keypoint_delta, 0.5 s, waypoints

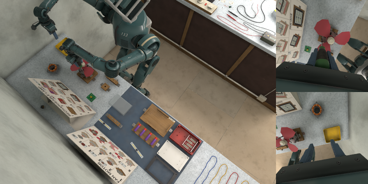R -604 1127 931, 0 100 -1, -76 0 65, 56. L -412 1175 726, 1 100 0, 59 0 81, 29. Base. Camera 1422, 0 92 40, 100 0 0

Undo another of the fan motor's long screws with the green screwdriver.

R500500500 L501502498459500477539500521 B500500500
